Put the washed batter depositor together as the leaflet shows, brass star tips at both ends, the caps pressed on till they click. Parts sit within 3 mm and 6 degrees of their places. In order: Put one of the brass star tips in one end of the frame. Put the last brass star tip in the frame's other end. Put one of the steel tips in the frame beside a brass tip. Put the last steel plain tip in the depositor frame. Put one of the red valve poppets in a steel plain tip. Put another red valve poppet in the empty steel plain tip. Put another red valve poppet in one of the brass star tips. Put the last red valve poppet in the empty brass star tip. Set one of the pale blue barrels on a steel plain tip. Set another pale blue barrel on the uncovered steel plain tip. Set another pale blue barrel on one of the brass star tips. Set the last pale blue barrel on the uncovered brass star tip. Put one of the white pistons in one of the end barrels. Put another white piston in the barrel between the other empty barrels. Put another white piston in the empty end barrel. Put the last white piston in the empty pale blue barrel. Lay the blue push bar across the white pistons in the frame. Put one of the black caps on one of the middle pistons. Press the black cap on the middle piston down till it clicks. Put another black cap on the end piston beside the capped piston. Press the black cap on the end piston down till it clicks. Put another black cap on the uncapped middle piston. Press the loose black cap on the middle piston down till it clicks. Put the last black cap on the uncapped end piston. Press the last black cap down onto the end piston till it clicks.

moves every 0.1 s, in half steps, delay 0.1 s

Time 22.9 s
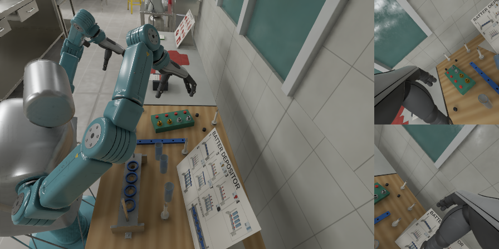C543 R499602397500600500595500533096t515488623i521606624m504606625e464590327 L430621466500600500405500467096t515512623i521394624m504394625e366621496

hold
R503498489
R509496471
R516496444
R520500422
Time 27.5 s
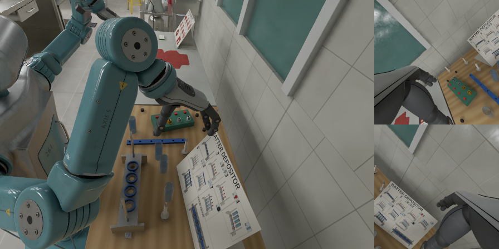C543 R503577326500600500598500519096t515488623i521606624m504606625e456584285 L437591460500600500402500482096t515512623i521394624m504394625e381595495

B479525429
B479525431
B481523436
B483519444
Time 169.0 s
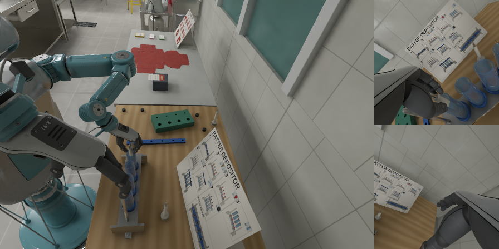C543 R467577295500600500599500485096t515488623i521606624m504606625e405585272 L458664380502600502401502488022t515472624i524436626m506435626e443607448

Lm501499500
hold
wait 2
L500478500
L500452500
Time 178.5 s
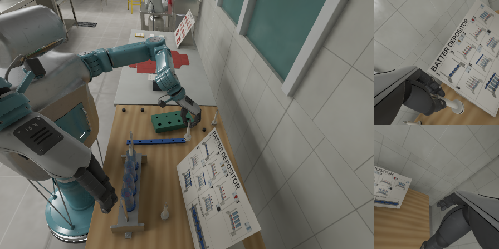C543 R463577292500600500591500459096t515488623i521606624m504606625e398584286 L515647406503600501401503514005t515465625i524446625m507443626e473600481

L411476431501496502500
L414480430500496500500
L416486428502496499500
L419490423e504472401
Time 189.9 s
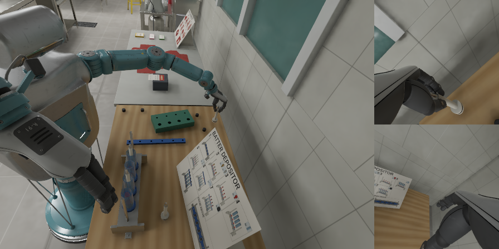C543 R463577292500600500591500460096t515488623i521606624m504606625e398584286 L564683481500600500401500489006t516465625i524443625m506444626e470617490

L466464443
L458458429500504500500
L452452418t500491497
L451452414500504500500t500490497i499504498
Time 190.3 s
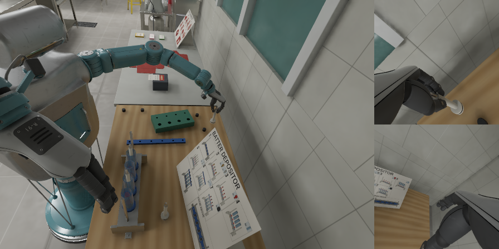C543 R463577292500600500591500460096t515488623i521606624m504606625e398584286 L557676470500600500400500490006t516465625i524443625m506444626e467611495

L451452414500504500500t500489496i499505498m500505497e497476503
L449452414500504500500e503476495
L449454412501504502500e504476491
L447458413501504502500e510480483
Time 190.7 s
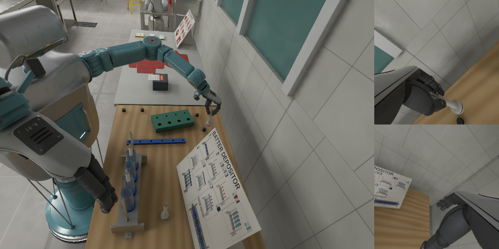C543 R463577292500600500591500460096t515488623i521606624m504606625e398584286 L547666452501600501400501493005t515464624i524443625m506444625e466607496

L446462411500504500500e514478475
L445466412500504500500
L445468412501504502500t500491497m500505498
L442470410501504502500t501490497
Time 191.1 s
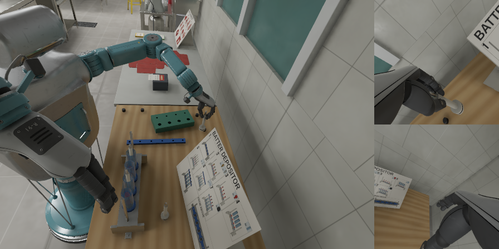C543 R463577292500600500591500460096t515488623i521606624m504606625e398584286 L536658434502600501400502496005t515464624i524443625m506444625e468602492

L442474408500504500500t500492498e522474450
L440476411500504500500t500493498i499504499m500504499
L440478411500504500500
L438482411500504500500t501492498
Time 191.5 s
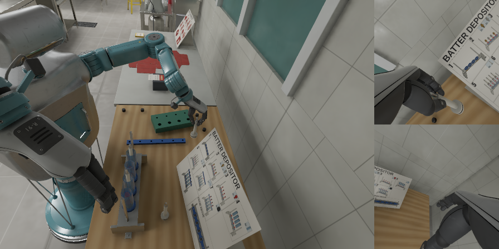C543 R463577292500600500591500460096t515488623i521606624m504606625e398584286 L524652415502600501400502498006t515465624i524443625m506444625e472597483

L438484411e520478428
L438484411501504502500t501491497m500505497e512472424
L438486409t500492498m500505498
L436490412502502499500t500491497
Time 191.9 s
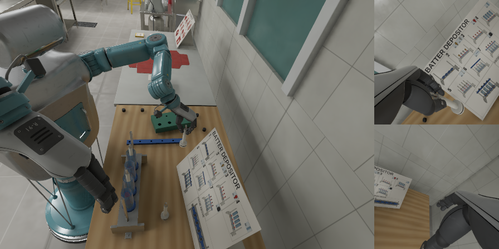C543 R463577292500600500591500460096t515488623i521606624m504606625e398584286 L511648396502600501400502501006t516464624i524443625m506444626e476593469

L436488410500502500500t500492497
L434490410500504500500t500491497e498486409
L434490412t500490497i499505498m499505497e492486409
L436492412500502500500m499506497e485486407
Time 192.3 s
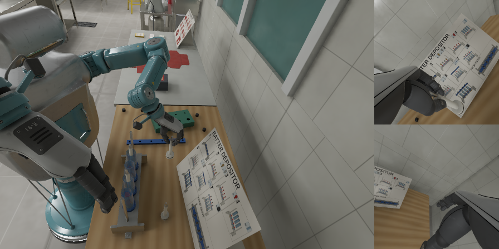C543 R463577292500600500591500460096t515488623i521606624m504606625e398584286 L497646377502600502400502503006t516464624i524443625m507444626e477590450

L434494412500502500500e478488406
L434492412m500505498
L432490413500502500500
L431492415
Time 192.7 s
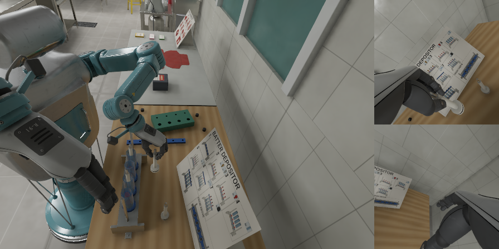C543 R464577292500600500591500460096t515488623i521606624m504606625e398584286 L484645359502600502400502504005t515464624i524444625m506445625e473587430

L430494418500504500500
L431498424e461520419
L442500441e467524439
L456502460e471510454
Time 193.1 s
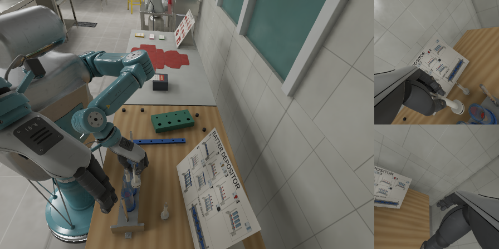C543 R463577292500600500591500460096t515488623i521606624m504606625e398584286 L469643342502600503400502506006t515464624i524444625m506444626e464589412

L474500480e482498478
L490500494t500493498i499503499m500504498e493500491
Le503502503
hold
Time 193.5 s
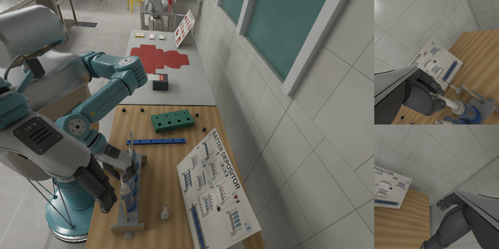C543 R463577292500600500591500460096t515488623i521606624m504606625e398584286 L463643336502600503400502506006t515464624i524443625m506444626e460591406

hold
L500506500501500498500
L500514500
L502518499501500498500
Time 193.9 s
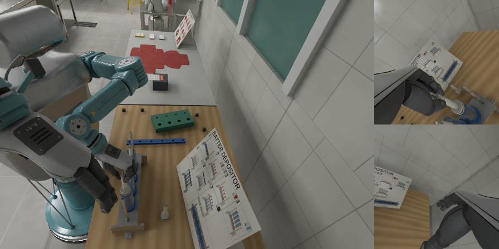C543 R463577292500600500591500460096t515488623i521606624m504606625e398584286 L463644336503600503400502506006t515465624i524443625m507444626e460591406

L502518499
L500520500
L498518501
L500512500
